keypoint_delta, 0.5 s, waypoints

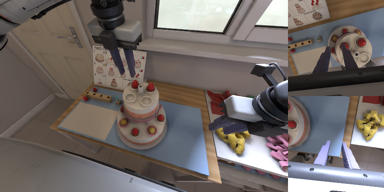R 264 327 138, 5 98 17, 96 0 -26, 36. L -65 218 317, 7 98 19, 93 1 -37, 36. Base. Camera 553, 0 75 66, 100 0 0

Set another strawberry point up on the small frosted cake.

R500500500500500500500500500 L328582544501493535496492521 B500500500
